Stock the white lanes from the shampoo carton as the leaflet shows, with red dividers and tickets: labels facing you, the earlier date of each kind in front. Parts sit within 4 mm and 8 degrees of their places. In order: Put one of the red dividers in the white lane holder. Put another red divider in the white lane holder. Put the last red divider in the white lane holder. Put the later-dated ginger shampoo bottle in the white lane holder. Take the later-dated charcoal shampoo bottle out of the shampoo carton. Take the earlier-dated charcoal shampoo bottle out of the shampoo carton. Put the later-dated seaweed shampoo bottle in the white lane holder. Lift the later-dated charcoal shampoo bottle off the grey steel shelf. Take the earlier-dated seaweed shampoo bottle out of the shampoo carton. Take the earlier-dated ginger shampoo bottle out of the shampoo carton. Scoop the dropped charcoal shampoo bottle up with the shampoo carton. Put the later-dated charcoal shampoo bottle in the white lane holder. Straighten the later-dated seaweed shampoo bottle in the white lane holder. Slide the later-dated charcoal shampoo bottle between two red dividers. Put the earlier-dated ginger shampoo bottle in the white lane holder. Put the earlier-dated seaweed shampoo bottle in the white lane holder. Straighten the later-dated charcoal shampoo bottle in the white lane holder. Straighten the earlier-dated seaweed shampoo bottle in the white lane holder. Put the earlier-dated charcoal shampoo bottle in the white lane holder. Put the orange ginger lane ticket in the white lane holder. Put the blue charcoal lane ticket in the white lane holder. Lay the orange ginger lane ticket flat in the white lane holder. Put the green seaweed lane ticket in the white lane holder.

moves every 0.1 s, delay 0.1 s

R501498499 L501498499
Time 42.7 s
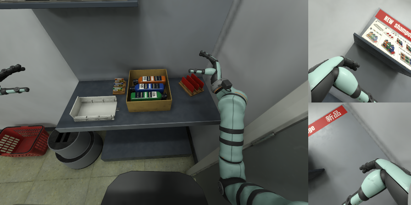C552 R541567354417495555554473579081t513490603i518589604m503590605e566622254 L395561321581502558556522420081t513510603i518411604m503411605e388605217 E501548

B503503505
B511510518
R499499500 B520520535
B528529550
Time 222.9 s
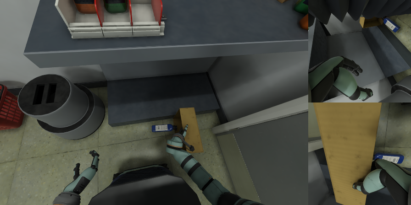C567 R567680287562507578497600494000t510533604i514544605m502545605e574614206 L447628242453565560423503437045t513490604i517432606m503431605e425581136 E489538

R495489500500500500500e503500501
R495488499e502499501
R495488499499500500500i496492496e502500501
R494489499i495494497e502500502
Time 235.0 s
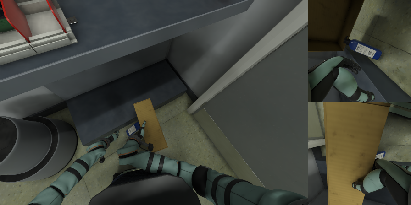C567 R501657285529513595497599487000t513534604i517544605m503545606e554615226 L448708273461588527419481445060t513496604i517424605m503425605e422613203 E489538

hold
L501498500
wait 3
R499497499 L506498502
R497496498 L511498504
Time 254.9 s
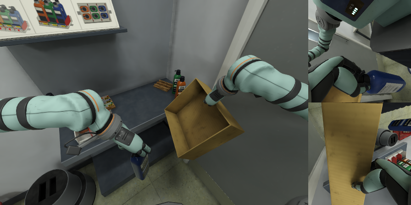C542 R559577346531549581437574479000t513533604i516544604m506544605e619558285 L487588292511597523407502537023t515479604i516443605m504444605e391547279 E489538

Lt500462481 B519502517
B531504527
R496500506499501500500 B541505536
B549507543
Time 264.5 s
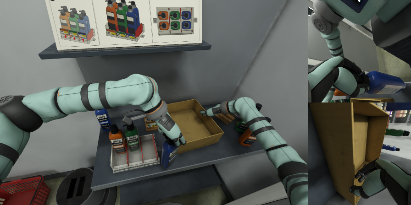C542 R577627373495565576405521476020t513523604i518556606m504555605e607598276 L515590303517597517427501569023t512479604i516444605m503443605e421552295 E489538

R490469483t500490500i500510500m500510500 L510509512500512499500
R490473483i500509500 L506511510501509500500
R492479486e505496495 L503511508501506500500
R495488492t500498500 L501512507501503500500
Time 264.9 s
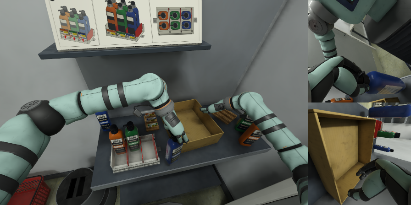C542 R574615367496565576405521476038t513514605i518565606m504565605e613594273 L520595308520597513440502580023t512479604i516444605m503443605e431557296 E489538

L499512507
L498509505
L498505502
R499498498 L499501500
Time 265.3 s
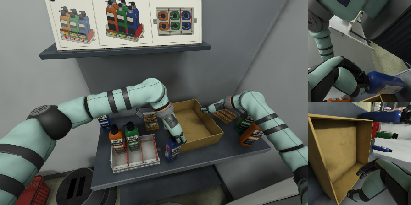C542 R573614366495565576405521476040t513513604i518566606m504566605e613593272 L520601312520597514441501581023t512479604i516444605m503443605e433561296 E489538

hold
hold
L499497498
hold
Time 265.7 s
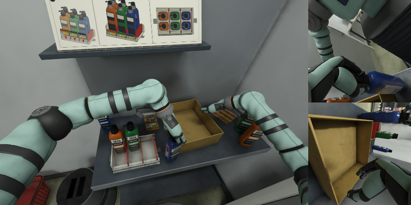C542 R573614366495565576405521476040t513513605i518566606m504566605e613594272 L520602312520597514441501581023t512479604i516444605m503443605e434561296 E489538

hold
L498498498
hold
hold
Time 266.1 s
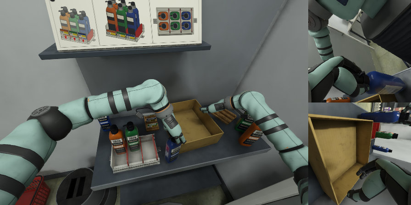C542 R573614366495565576405521476040t513513604i518566606m504566605e613594272 L520602312520597514441501581023t512479604i516444605m503443605e433561296 E489538

hold
L498501499500501501500
L498505499500502502500
L499506498
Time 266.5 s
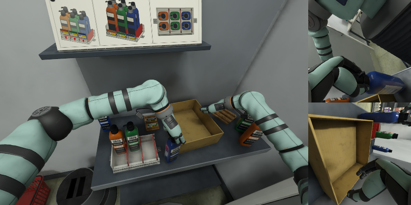C542 R573614366495565576405521476040t513513605i518566606m504566605e613594272 L519603312519597513442500581023t512479604i516444605m503443605e434562296 E489538

L499504498500501501500
L499502498
L499501498
hold
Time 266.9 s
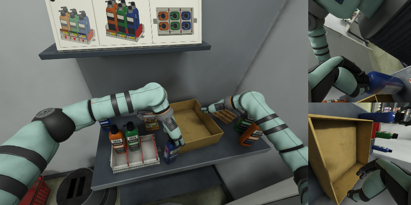C542 R573614366495565576405521476040t513513605i518566606m504566605e613594272 L519606312518598513443500582023t512479604i516444605m503443605e435563296 E489538

Lt505462481m501513495
hold
hold
L499498499
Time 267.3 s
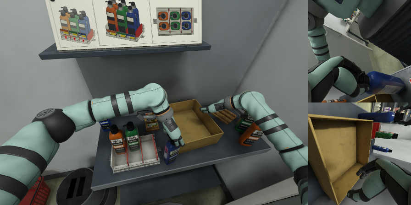C542 R573614366495565576405521476040t513513605i518566606m504566605e613594272 L519606312518597513443500582023t512479604i516444605m503443605e435563296 E489538

hold
L499498498
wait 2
L499500499t503470488i500521492m501510496
Lt501489497i500508498m500504499
Lt500501500i500499500m500499500
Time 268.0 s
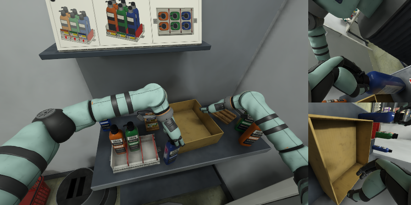C542 R573614366495565576405521476040t513513605i518566606m504566605e613594272 L519606312518597513443500582023t512479604i516444605m503443605e435563296 E489538

Lt500501500
Lt500501500i500498500m500498500
Lm500498500
Lt500503500i500496500m500495500
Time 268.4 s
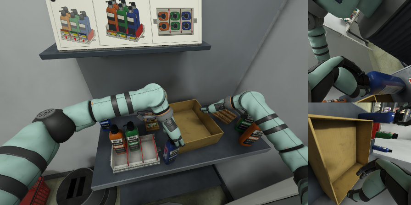C542 R573614366495565576405521476040t513513605i518566606m504566605e613594272 L519607312518597513443500582029t512483604i516441605m502441605e435564296 E489538

Lt500509499i501489499m500490500
L499498498t501511499i501489499m501491500
Lt501506500i501494500m501495500
Lt500501500
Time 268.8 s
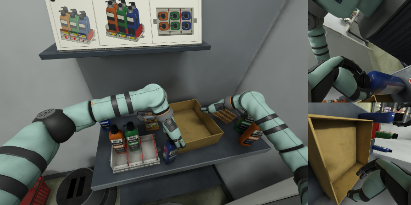C542 R573614366495565576405521476040t513513605i518566606m504566605e613594272 L519607312518597513443500582047t513491604i517431605m503432605e435564296 E489538

L499498499
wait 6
L499497499
L499493498
L498489498
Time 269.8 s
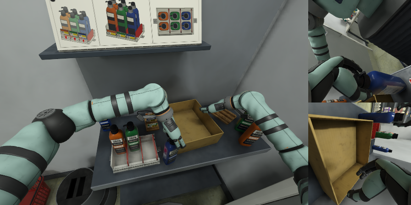C542 R573614366495565576405521476040t513513605i518566606m504566605e613594272 L519606312518597513443500582047t512491604i517431605m503432605e435563296 E489538

L497483498
L497479497
L498479497
L498482497
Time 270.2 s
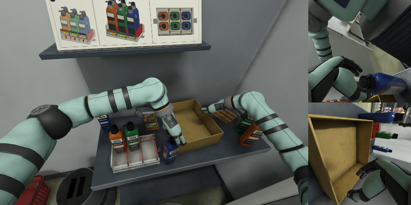C542 R573614366495565576405521476040t513513605i518566606m504566605e613594272 L519600311518597513443500582047t512491604i517431605m503432605e434560296 E489538

L498489498
hold
L499498499
hold
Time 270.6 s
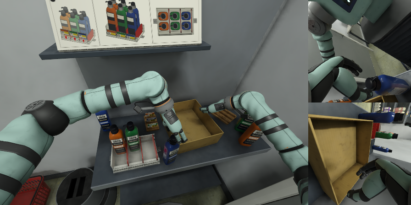C542 R573614366495565576405521476040t513513605i518566606m504566605e613594272 L518595311518597513443500582047t512491604i517431605m503432605e433557297 E489538

Lt500502500i500498500m500497500
L494498497503495499500t500508500i500492500m500491500e488496499
L487496496508488499500t500512500i500488500m500488500
L480494496512482498500m500490500
L475494495515478497500
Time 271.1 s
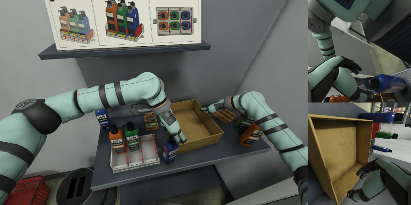C542 R573614366495565576405521476040t513513605i518566606m504566605e613594272 L516595311517596520436495576060t512497604i517424606m503424605e427555296 E489538

L472496496517477496500
L472498497517477496500
L473502500516478497500e470499487
L474508503516478498500e475510488
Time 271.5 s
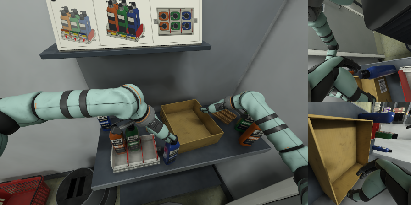C542 R573613366495565576405521476040t513513605i518566606m504566605e614594272 L504593311510587548413484547071t512503604i517419605m503419605e409550291 E489538

L474517507515476498500e483521490
L476525509515474498500e491533492
L481531509514473499500e501543495
L485533508514472498500
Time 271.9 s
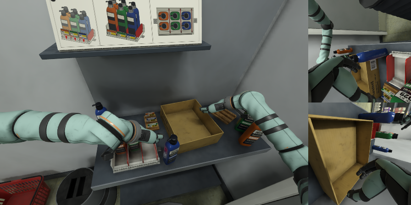C542 R573614366495565576405521476040t513513605i518566606m504566605e613594272 L492600314491573567402481509071t512503604i517419605m503419605e401559286 E489538

L489531506514471498500
L492528504513471497500
L493525502513472497500
L493522501513473497500
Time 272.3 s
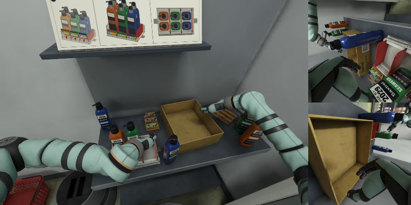C542 R573614366495565576405521476040t513513605i518566606m504566605e614594272 L487614318464561571408488464071t512503604i517419605m503419605e408581283 E489538

L493516502510479497500
L493511503507486498500
L496505501504492499500
hold
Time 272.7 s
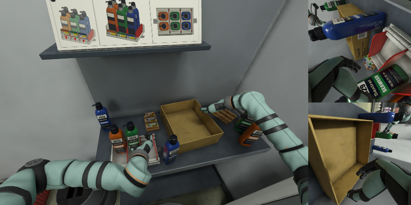C542 R573614367495565576405521476040t513513605i518566606m504566605e613594273 L483621319445553565424500436071t512503604i517419605m503419605e415598276 E489538

hold
L499499499
L498500500
L495504505
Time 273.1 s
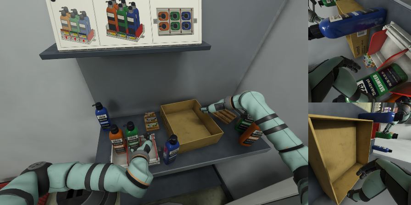C542 R573614367495565576405521476040t513513605i518566606m504566605e613594273 L482622319444553564425500434071t512503604i517419605m503419605e416599275 E489538

L491509511499500501500
L487512514e490486506
L486512514t500495500i500503500m500503500e489486506
L488510512t500493500i500505500m500505500
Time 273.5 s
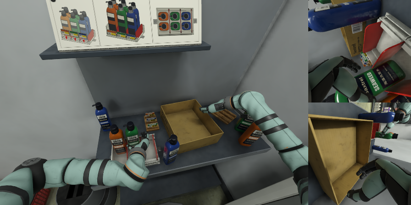C542 R573614367495565576405521476040t513513605i518566606m504566605e613594273 L478627324443552563425499433071t512503604i517419605m503419605e413596277 E489538

L491507508t500493500m500505500
L495502503t500493500i500505500m500505500
Lt500499500i501505500m500505500
Li501505500m500505500
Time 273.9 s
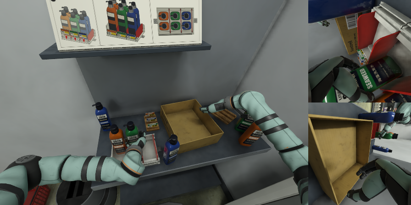C542 R573614366495565576405521476040t513513605i518566606m504566605e614594273 L476629328443552563425499434059t512496604i517425605m503424605e410593278 E489538

Lt500496501i500501500m500501500
L499499499t501489500i500502500
Lt501484500i499504500m500501500
Li500506501m500503500
Li500508501m500505500
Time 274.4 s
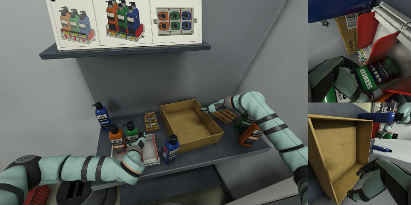C542 R573614366495565576405521476040t513513605i518566606m504566605e613594273 L475630328443553563425499434057t512495604i518425605m503425605e410593278 E489538

Li500509500
hold
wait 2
L499499497500502500500
L499499496500503500500
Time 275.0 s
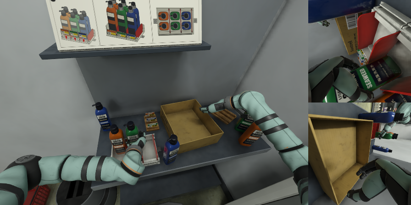C542 R573614366495565576405521476040t513513605i518566606m504566605e613594273 L476630328443553563425499434056t512494604i518426605m503425605e410593278 E489538

L499499495500503500500
L499499495500503500500
hold
L499499498500501500500
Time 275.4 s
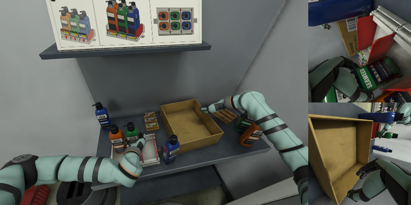C542 R573614366495565576405521476040t513513605i518566606m504566605e613594272 L476630326446553566422499437056t512494604i517426605m503425605e408592277 E489538

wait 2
Lt501491500i500506500m500503500
Lt500497500i500502500m500501500
Lt500501500i500499500m500499500
Lt500501500i500499500
Lm500499500
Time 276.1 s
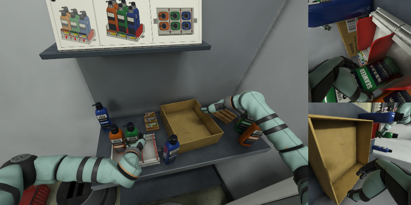C542 R573614366495565576405521476040t513513605i518566606m504566605e613594273 L475630326447553566422499438060t512496604i517424605m503424605e408591278 E489538

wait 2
Lt501500500i500499500m500499500
L500498498i500498500
L502498496
L504497493t500502500i500498500m500498500
L509495487i500499500m500499500
L513493480501500499500t500503500e511511497
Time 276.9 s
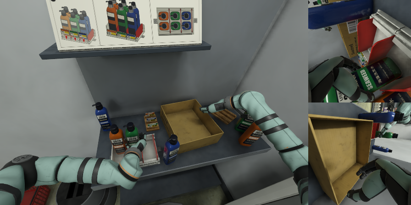C542 R573614366495565576405521476040t513513605i518566606m504566605e614594272 L477629325447553566422499438062t512497604i518422605m503423605e409592277 E489538

L515491475502501498500t500502500
L511491472504501495500
L490494474509499487500
L466498477513498479500e458497476
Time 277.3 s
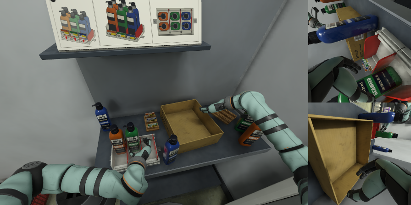C542 R573614366495565576405521476040t513513605i518566606m504566605e613594272 L482626315450553568421504439065t512499604i518422605m503422605e412599274 E489538

L451500481513496477500e448490470
L445502483512492477500e450490462
L445503487510488477500e458492459
L448504491507486477500e466493459
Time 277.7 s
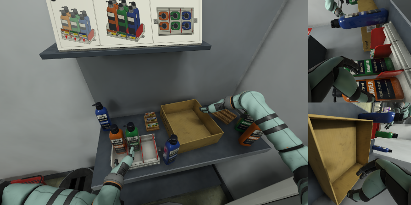C542 R573614367495565576405521476040t513513605i518566606m504566605e614594273 L465627306462554575433540437065t512500604i518422605m503422605e393597260 E489538

L456504499504486477500e476495466
L465503507502486477500e484496475
L475502511500489482500
L484501510500494488500
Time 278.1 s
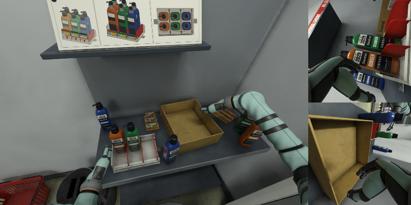C542 R573614367495565576405521476040t513513605i518566606m504566605e614594273 L446629306468562572466563430065t512500604i518422605m503422605e381594246 E489538

L493500506500497494500
L498499501
hold
hold
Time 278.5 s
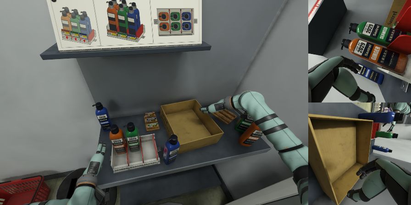C542 R573614367495565576405521476040t513513605i518566606m504566605e614594273 L442630309471566569478566428065t512500604i518422605m503422605e380593244 E489538

hold
hold
L500499500
hold
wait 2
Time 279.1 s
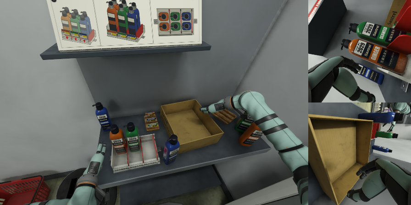C542 R573614367495565576405521476040t513513605i518566606m504566605e614594273 L442630309471566569478566428065t512500604i518422605m503422605e380593244 E489538

B497502505
B486506518
B471511534
B459516549
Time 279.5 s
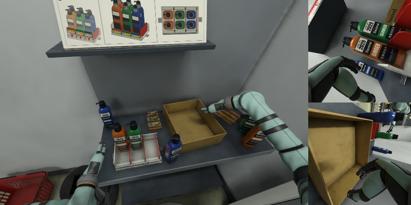C542 R573615365495566575405520476040t513513605i518566606m504566605e614593269 L442630308470566569477565428065t512500604i518422605m503422605e380593244 E489538

B453519557
B451519559
B456517554
B466513542
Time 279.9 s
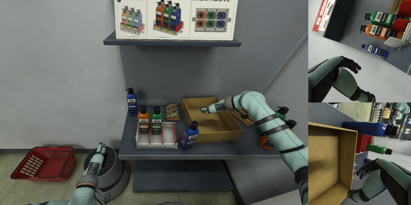C541 R574613367495565576405521476040t513513605i518566606m504566605e617594274 L442630310471566570478566428065t512500604i518422605m503422605e382594251 E489538

B480508525
hold
hold
hold
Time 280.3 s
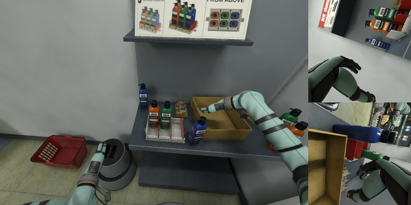C541 R573613368495565576405521476040t513513605i518566606m504566605e613594275 L442630310471566570477566428065t512500604i518422605m503422605e380594246 E489538

hold
hold
hold
hold
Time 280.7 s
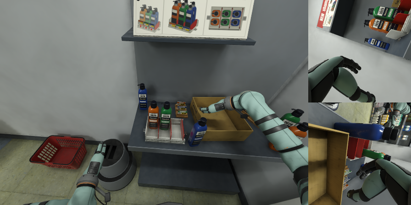C542 R573614366495565576405521476040t513513605i518566606m504566605e614594273 L442630309471566569478566428065t512500604i518422605m503422605e380593244 E489538

hold
hold
hold
R503500489502498502500t500496500i500504500m500504500
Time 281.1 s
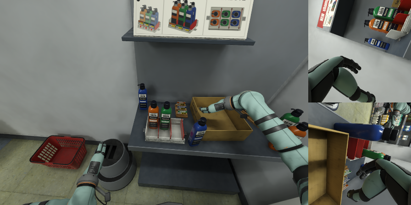C542 R573614367495565576405521476040t513513605i518566606m504566605e613594273 L442630309471566569477566428065t512500604i518422605m503422605e380593244 E489538

R508502477505496504500t500491500i500510500m500510500
R513504465507494507500t500485500i500514500m500515500
R517506456507493509500i500512500
R516507450506492509500
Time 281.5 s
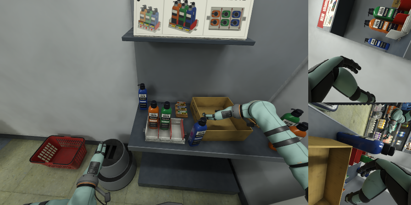C542 R577616355485559580406515471062t513502605i518577606m504577606e616597262 L442630309471566569477566428065t512500604i518422605m503422605e380593244 E489538

R510506448506492508500
R495507450507493509500
R479508454509493510500
R467509463511493511500
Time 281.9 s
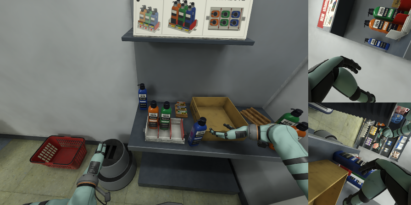C542 R578619334469547583408506462071t513497605i518581606m504581605e615604240 L442630310471566569477566428065t512500604i518422605m503422605e380593244 E489538

R461509474511494510500
R468509487510495508500
R479508497508496506500
R489504500504498504500
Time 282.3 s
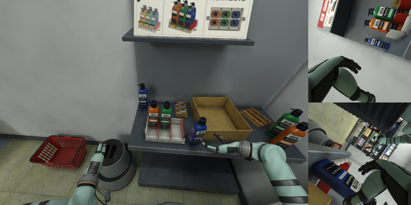C542 R564623325457528586411501455071t513497604i518581606m504581605e603614228 L442630310471566569478566428065t512500604i518422605m503422605e380593245 E489538

hold
R500498499500499500500
R500498499
R499499500
